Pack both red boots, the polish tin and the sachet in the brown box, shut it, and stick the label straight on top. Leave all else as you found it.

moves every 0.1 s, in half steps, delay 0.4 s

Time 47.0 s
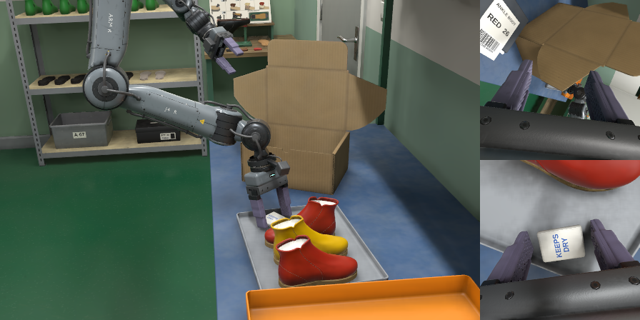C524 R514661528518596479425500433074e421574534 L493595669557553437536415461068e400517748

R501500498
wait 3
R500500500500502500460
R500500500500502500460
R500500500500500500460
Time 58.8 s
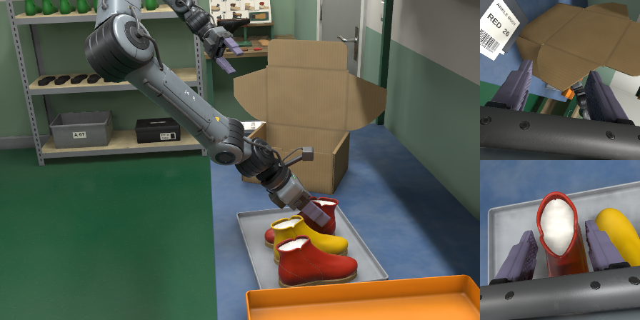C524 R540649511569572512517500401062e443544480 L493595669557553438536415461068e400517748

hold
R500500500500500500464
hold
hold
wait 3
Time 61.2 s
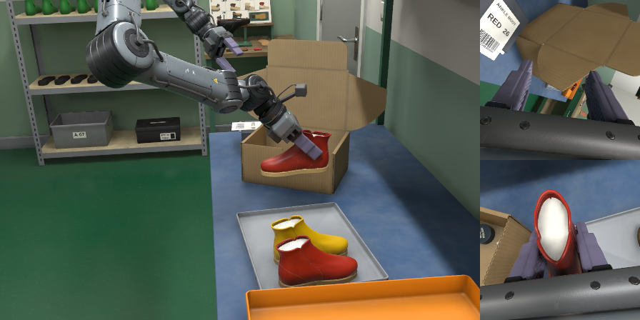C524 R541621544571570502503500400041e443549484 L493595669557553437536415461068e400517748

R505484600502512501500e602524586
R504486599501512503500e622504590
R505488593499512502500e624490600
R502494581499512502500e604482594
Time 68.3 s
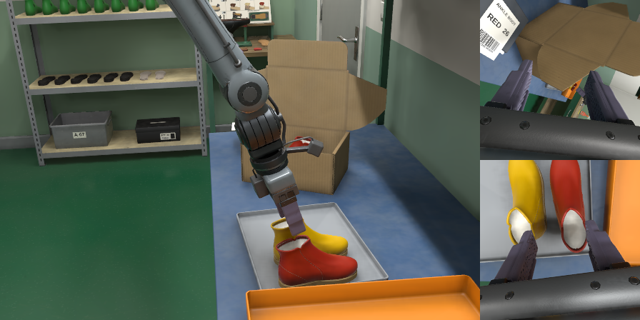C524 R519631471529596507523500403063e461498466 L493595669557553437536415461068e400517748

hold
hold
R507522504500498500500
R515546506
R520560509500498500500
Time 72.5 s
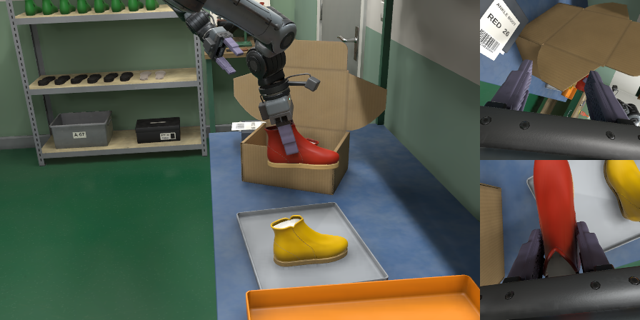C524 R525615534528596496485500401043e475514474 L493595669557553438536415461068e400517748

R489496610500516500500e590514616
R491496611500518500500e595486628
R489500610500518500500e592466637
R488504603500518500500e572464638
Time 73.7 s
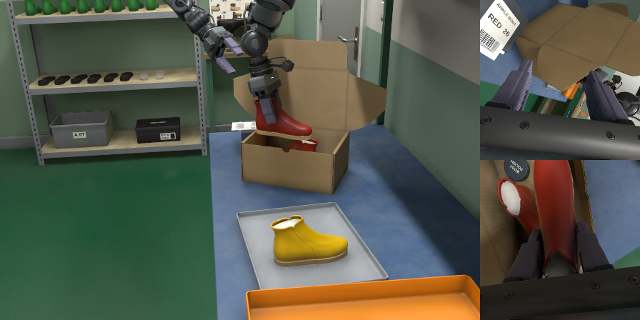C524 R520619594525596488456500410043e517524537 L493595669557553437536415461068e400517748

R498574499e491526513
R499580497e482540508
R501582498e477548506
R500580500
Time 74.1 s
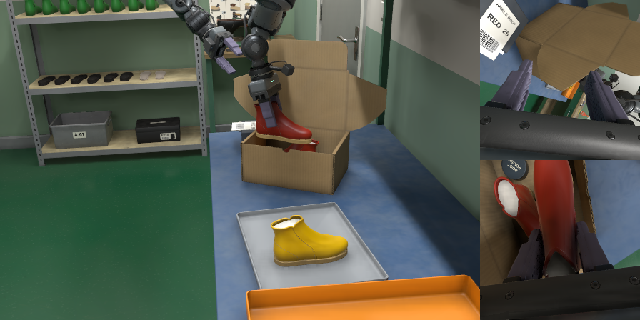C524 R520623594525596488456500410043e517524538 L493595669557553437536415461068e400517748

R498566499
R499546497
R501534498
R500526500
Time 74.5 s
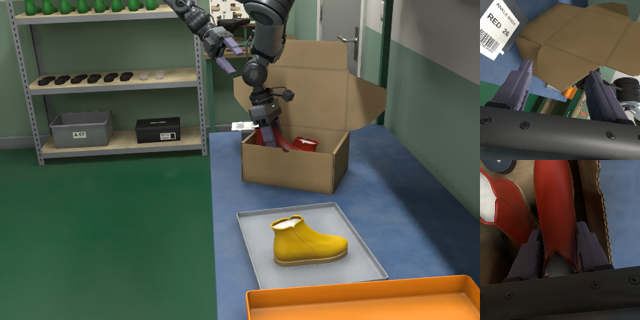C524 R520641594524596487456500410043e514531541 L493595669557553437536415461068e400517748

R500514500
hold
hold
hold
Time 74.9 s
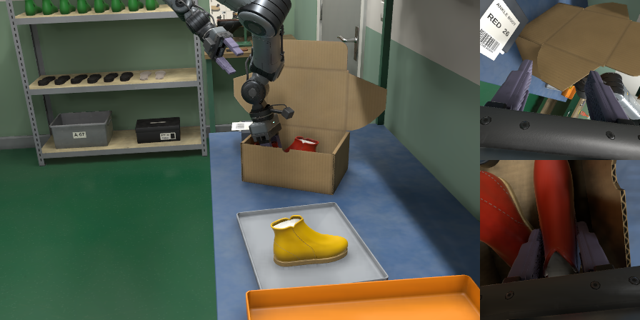C524 R519652594525596488456500410043e510537543 L493595669557553437536415461068e400517748

R499500502500500500510
hold
hold
hold
hold
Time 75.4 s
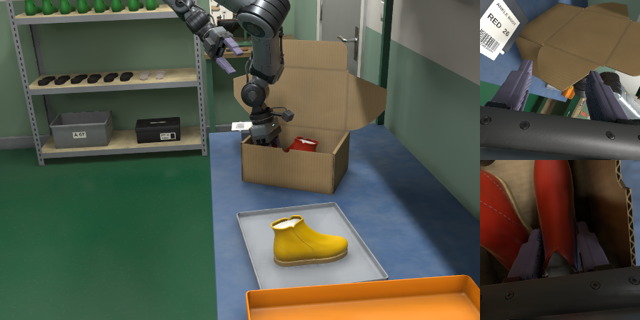C524 R519653594525596488456500410043e510538543 L493595669557553437536415461068e400517748

hold
R500470500
R500436500
R504414500
R502410501e521458486
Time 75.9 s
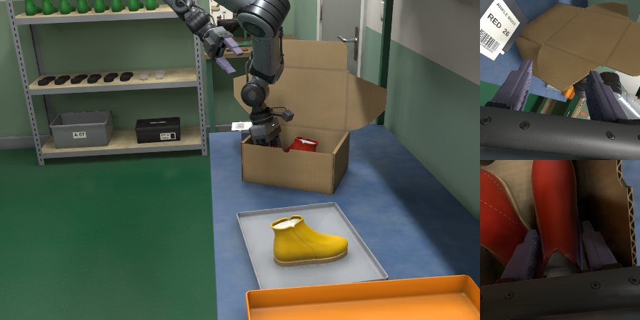C524 R519653594525596488456500410053e510538544 L493595669557553437536415461068e400517748

R500420500e520460492
R500438500
R501466498
R500488500
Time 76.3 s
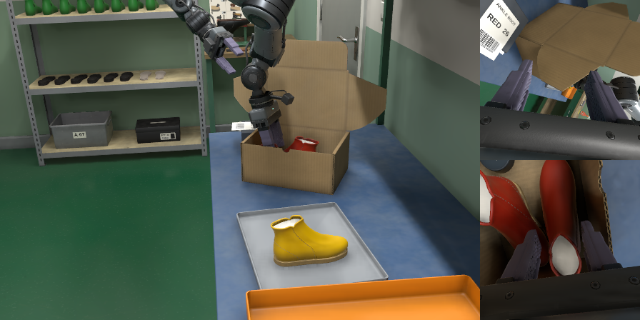C524 R519638594525596488456500410053e512533540 L493595669557553437536415461068e400517748

hold
hold
R513494498497486494540 L501500494504504502500
R526486498493470487540 L503498486504508505500
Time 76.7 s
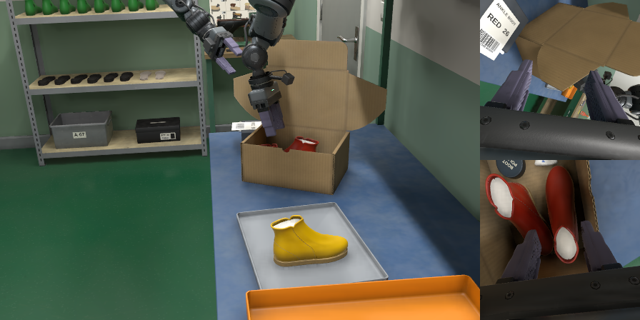C524 R520627594525596488456500410053e516527538 L493595669557553437536415461068e400517748

R537480499491462484540 L507496483504510505500
R540476501490456481540 L506496485506512506500
R540474501490454481527 L504498484506512506500
R541474499492454482500 L503498481506512506500
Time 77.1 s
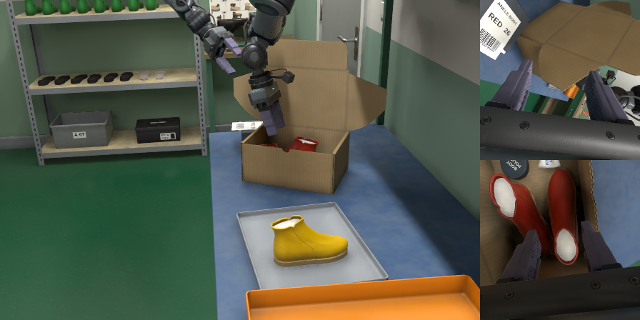C524 R521626594529595488463500407053e516526538 L493595668555555437536416459068e400517748

R542474502494452481500 L504500480506514506500
R542474502496452482500e511446467 L505498478507516504500
R541474504497452485500e506444463 L505500478507516504500
R540474505499450486500e498452444 L505500478507516504500
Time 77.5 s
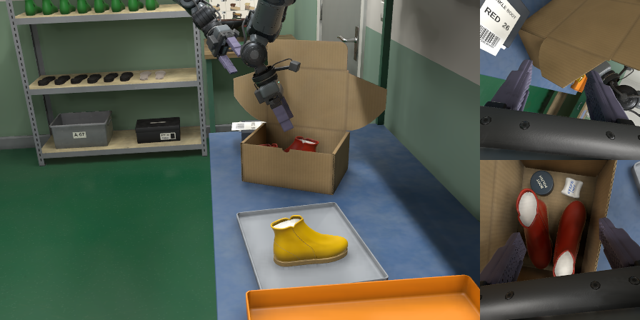C524 R530621594545589494495495400094e518521538 L494594664548559435535419452068e403520747

R541474504500450484500e491462436 L506500476505516503500
R541474504501450485500e485470438 L507500474505516503500
R540472505503450486500e481478438 L506498476505518503500
R540472505503450486500e477490438 L506498476505518503500
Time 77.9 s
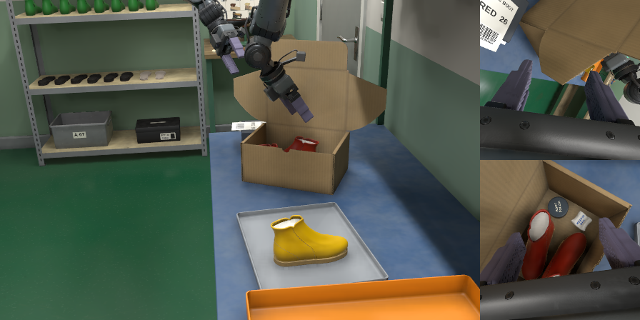C524 R539615595555583509530491405094e520510531 L495594659538564433532423444068e408524746

R539474507503450486500e474498438 L506500476505516503500
R539472507506450485500e472502442 L506502476505516503500
R537472506506450485500e471510448 L509502475504518502500
R536474505506448485500e471512453 L507502474504518502500
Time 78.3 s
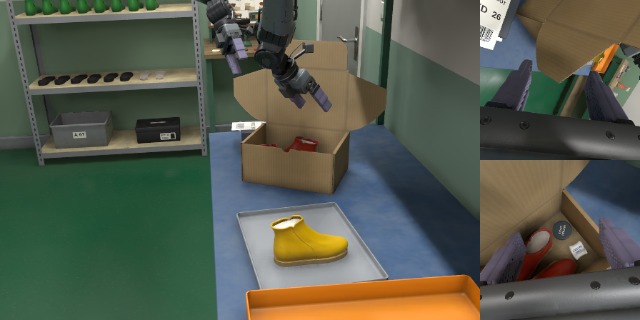C524 R548609596557576531561485422094e517503517 L496594654528567432525426437068e416529744

R537476504508450486500e477516467 L506504476505518503500
R537476504509450487500e483514477 L505504478504518500500
R534476504509450487500e491512491 L506502480504516500500
R531476505509452487500 L505504482504512502500
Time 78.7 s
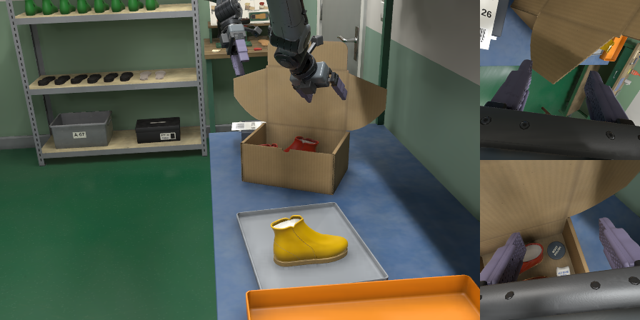C524 R556603597549569553584479450094e511504505 L498594649518570431518429432068e425534740

R532474504511452488500 L506506485504512502500
R529476502513454489500 L503508486503510499500
R524478502513460489500 L503506486503510499500
R515486501511468492500 L501506489504510502500
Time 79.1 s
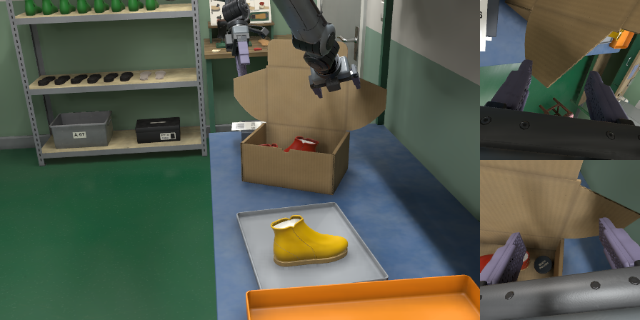C524 R564598598532561573594472483094e508507500 L499595644509573432510431428068e433537736

R509492500506482497500 L503504495
hold
R496500503500500500500 L498502499500500500500
R499500502 L500500500
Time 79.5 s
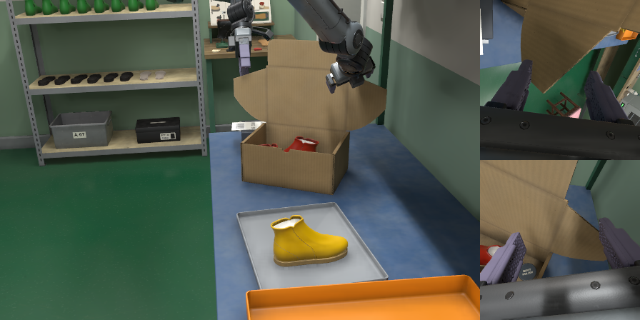C524 R570593598511552585592463510094e511507505 L500597641503574433504433426068e439538733

R501500503 L500500500
R500506516496500500500 L496508498
R501514532491500500500 L496518495
R502516539488502501500 L496522495
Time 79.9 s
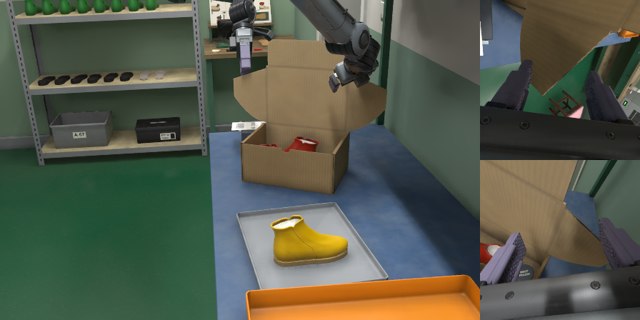C524 R571592598507550586591462514094e512508507 L500597640502574433503433426068e441538732

R503518538487502502500 L497522494
R503524533486500501500 L497522494
R502530530484500500500 L497520494
R502530526483500502500 L497520494
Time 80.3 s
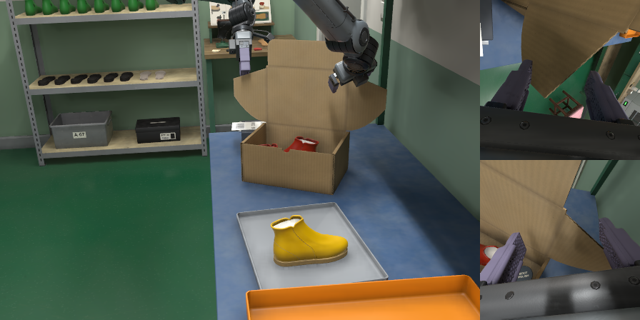C524 R571594603507554584591463516094e513508510 L499599639502574433503433426068e441539732

R501528519483502502500 L498518495
R502518510488508501500 L501508494500490509500
R503508504496512500500 L503500495500480516500
R504502497497516501500 L506496494499476520500
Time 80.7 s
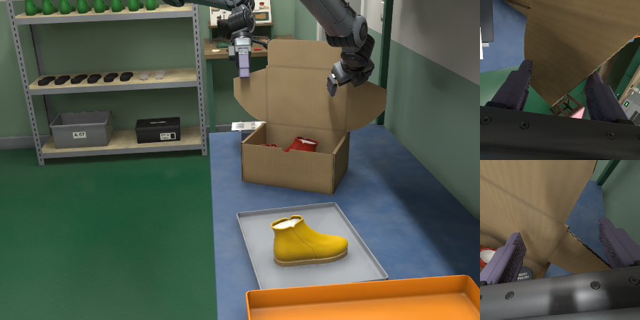C524 R572600610507563577592466520094e517507518 L498604638502574433503433426068e440541730

R505500496499518502500 L506494492499474520500
R503498495500518504500 L504494488500474516500
R502498492500518509500 L500498484501476512500
R500496491501522512500 L498498478500472509500
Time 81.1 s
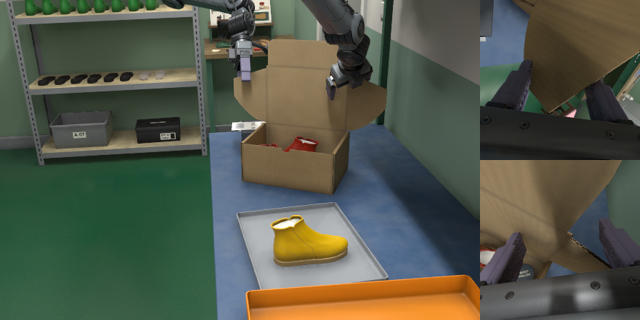C524 R572603612511568572593468516094e518507523 L499606637502574433515434427068e440543729

R499494488500526513500 L499498477500468509500
R497496489501528514500 L500498475501468507500
R497496489501530514500 L502498474501470507500
R495496488501532514500 L503498477500468509500
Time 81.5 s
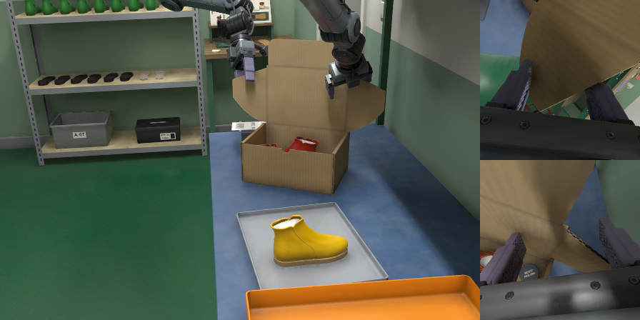C524 R573603611517570570596473503094e518507520 L500605634507575434537437432068e439545728

R492496489502532513500 L507498479500466509500
R491498491502530513500 L509498480499466511500
R491498491502528513500 L510496481496466512500
R493498492503526511500 L511496483497466510500
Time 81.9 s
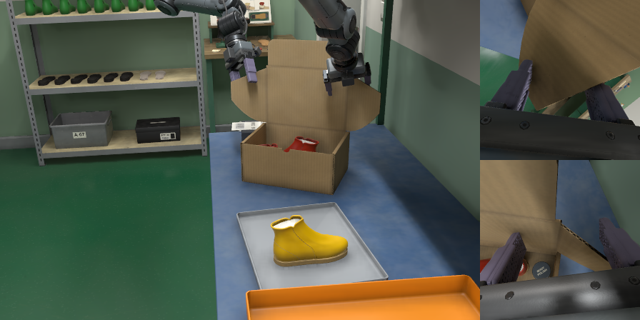C524 R572601608524572565597483483094e516506516 L500604629518576438556440443068e436548726

R493498492503526511500e498494492 L511496483497466510500
R490498493503524511500e498498495 L513496484496466512500
R491498495502524508500 L516496488496464512500
R489502494501524507500 L516496488494464511500
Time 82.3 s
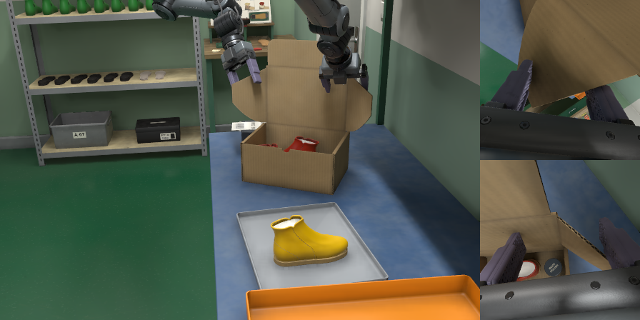C524 R570600605530573561593492463094e514506512 L502604625527577443574445461068e435552723

R486504492500524504500 L515496485495466509500
R486504492501524503500 L516498486496468507500
R481504492502524501500 L517498484496468507500
R475506496500520500500 L519500485500472504500
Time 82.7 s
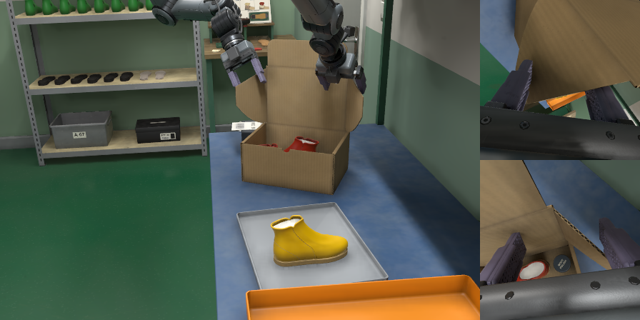C524 R569600604536575556585499447094e513506510 L505603621535578449586451484068e435555719

R471506496500514500500 L519502485501476503500
R470504497500510500500 L521504486502478501500
R471504498500506500500 L523504487502478501500
R475502500 L521504491502482501500
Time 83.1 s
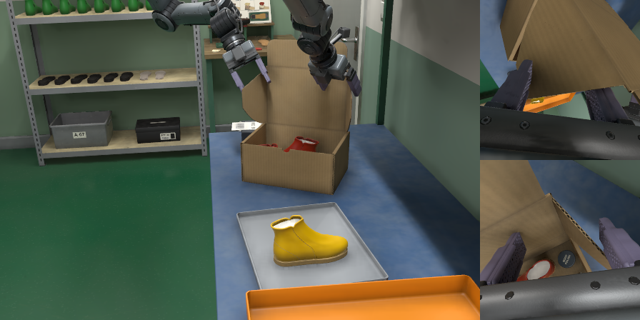C524 R565601602544575549574501433094e512507507 L508602618542579456590456507068e436559713

R479502500 L516502495502486501500
R488502501502500501500 L508500498500492500500
hold
R498502499 L502500501
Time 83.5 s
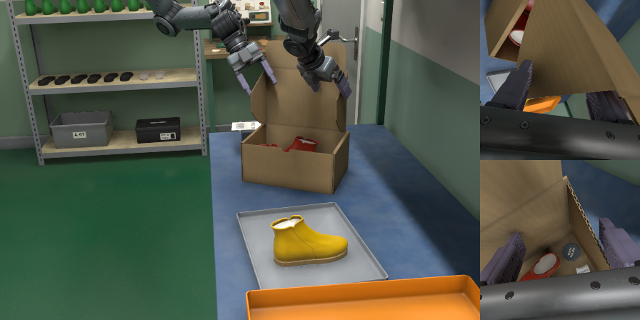C524 R559601601547575546570500428094e511509506 L513603615547581465588457521068e438563706

hold
R500504500500500500460
R505510491500490500460 L501500498504504497500
R508518481499480502460 L501500494507510495500
R509522475499476502500 L501498489508514493500
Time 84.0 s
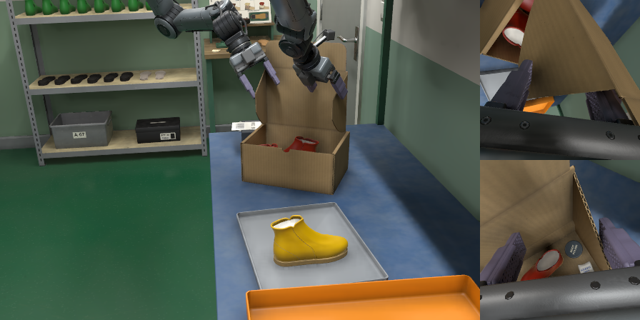C524 R557601601547575547570501428094e510509504 L515603615549581467587457525068e439564704

R509524480501474503460 L499498488509516491500
R510520478499476502460 L498498487509516491500
R510518476499478502460 L499500486509516491500
R511520474500484500460 L499500488508514493500
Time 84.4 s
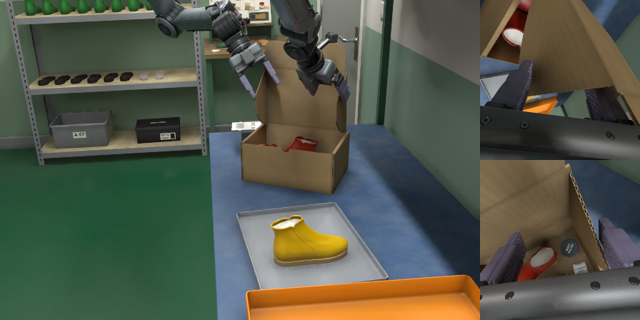C524 R558604598542576550576500435085e509509503 L515603614549581468587454519068e440563704

R510518476500492500460e500498500 L499500493506510497500
R506510485500496500460 L500500496
R503502495500500500470 L501500498501502498500
hold
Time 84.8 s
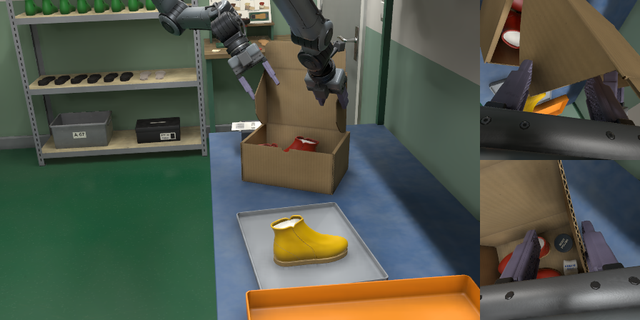C524 R560608593532576556586501449051e509509502 L514603611551580467585448505068e443561705

R496502503500500500500
L500500500
hold
hold
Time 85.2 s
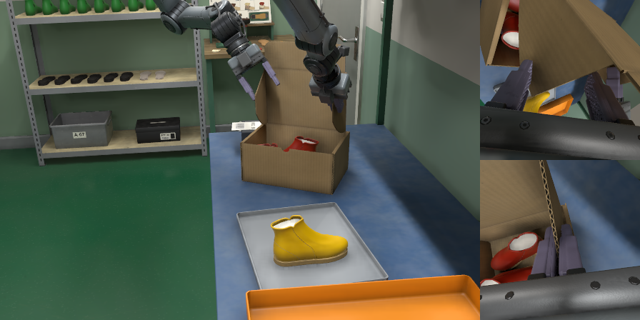C524 R562610590531576557587501451006e508508502 L514603610551580467585447501068e444561705

R496504500504500497500 L498506492502506496500
R495506497506500497500 L493512483506512492500
R493510492512500495500 L490514476511518488500
R492512489514498494500 L488514471513522484500
R493514487515498492500 L487516468515526481500
R493516487515500492500 L485516469517526482500
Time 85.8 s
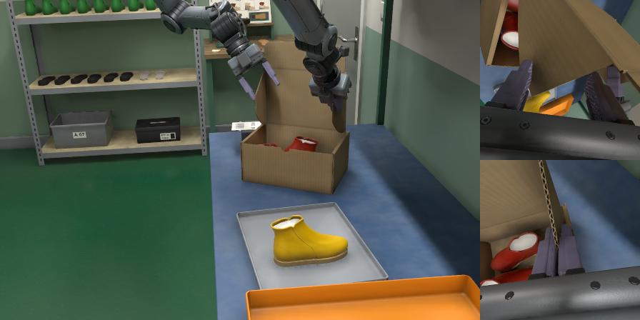C524 R562610590532575558587501451006e508509502 L514603610551579467584446499068e445560705

R493518487517500493500 L485518474517522482500
R493518487518500492500 L487520477514520482500
R494520490518500492500 L489520483511518483500
R494520490518500492500 L489520483511516483500
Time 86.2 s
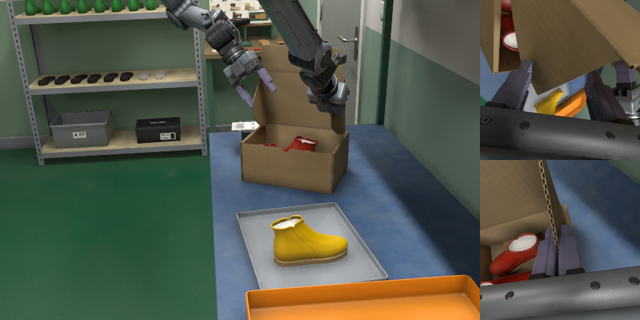C524 R561613588535567565587502451006e505513498 L512607604554577466575438480068e450557706

R494522490518500492500 L488524484514516482500
R495522493518500492500 L484520487514516482500
R496518495514500494500 L466502504
R496512498508500498500 L448484522502502496500
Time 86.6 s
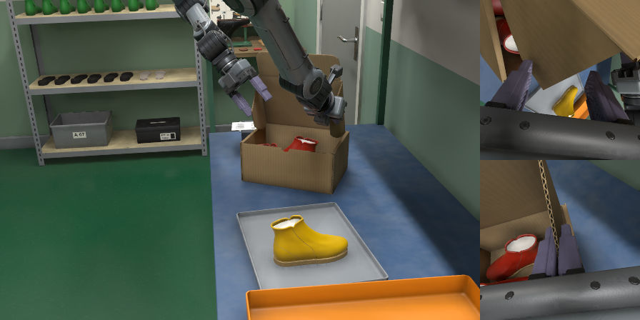C524 R559617585539555574588504452006e501520497 L509611599559573465562432461068e458553705

R498508499504500497500 L437478530
R497508501503500499500 L439478524e520474509
R497506501 L463486514e517482502
R497504501500502500500 L488496505e507494499
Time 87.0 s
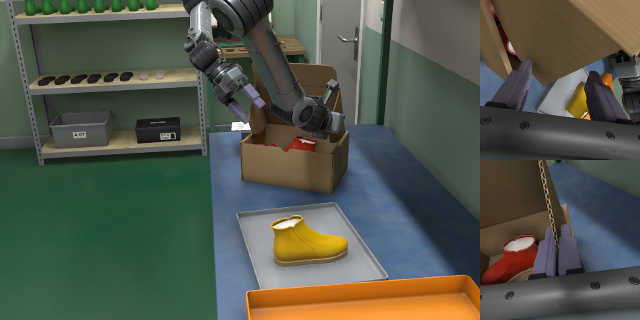C524 R558621583541541581588505453006e497529498 L504614597563569465550429450068e464549702

hold
hold
R499502502498498499500 L507470508499502502500
R500502500 L514440516497502505500
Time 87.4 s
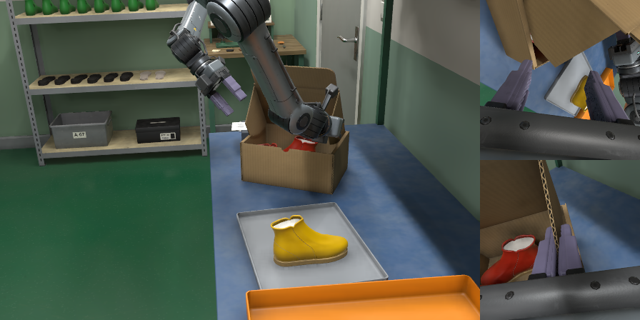C524 R558622583542538582588505453006e496531499 L492610602563569465549429449068e467544704

R501504503498498499500 L516428525499502506500
L516430522497504505500
R501502503498498499500 L517432518497504505500
L522440514
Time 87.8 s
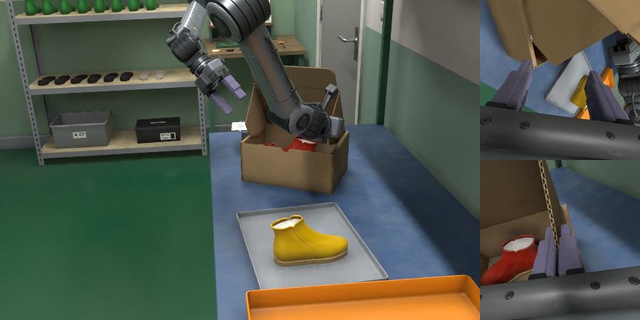C524 R558622583542538582588505453006e496531499 L493607602563569465550429449068e466543706

L527444510498502504500
R500504500 L530448507498502504500e502524471
R500504500498498499500 L548454494500502504500e546508452
L576460477500502504500e568496436
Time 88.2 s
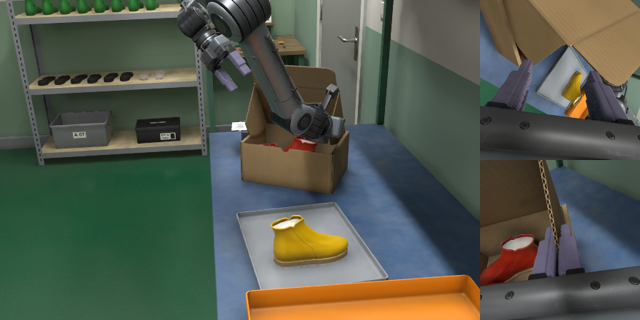C524 R559622583541538583589504454006e497531499 L496592607559571462552431450068e455545718

L587468460499502506500e571490434
R499502502 L590476455499502506500e567480438
L591482453498502504500
L592484451499502502500
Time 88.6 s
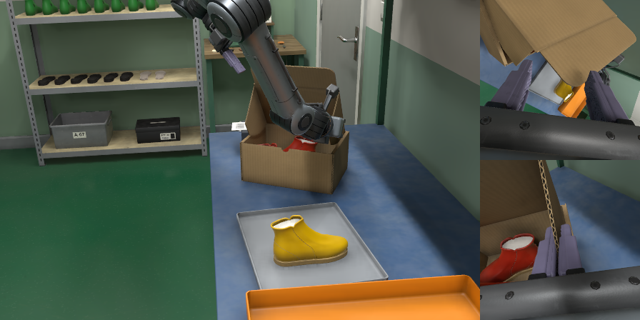C524 R559622583540538583589503455006e497531499 L504580608557572460553431450068e455550712

L592490451499502502500
L590494450499502502500
L572506450500498500500
L551516448501494498500
